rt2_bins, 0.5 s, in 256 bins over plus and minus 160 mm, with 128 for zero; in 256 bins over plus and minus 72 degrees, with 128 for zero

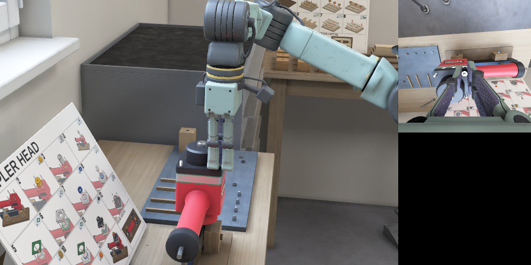R 676 196 201, 0 0 -100, 32 95 0, 11. Base. Camera 843 1219 628, -11 -93 -34, -99 11 3

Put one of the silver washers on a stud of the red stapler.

0 128 128 125 128 128 128 211 128 128 128
